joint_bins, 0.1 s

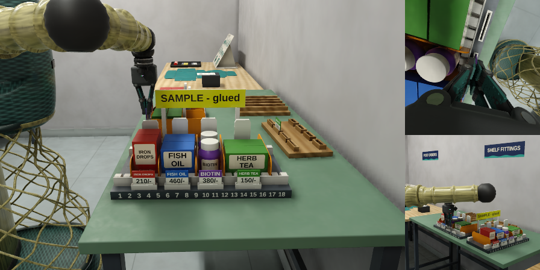R joints 100 61 76 136 -91 -83 -2, 511 -210 81, 0 0 -100, -97 23 0, 2. Torso joints 609. Base. Camera 399 -1364 384, 25 91 -33, 96 -26 -1

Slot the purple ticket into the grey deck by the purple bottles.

128 129 127 129 127 128 128 0 128 128 128 128
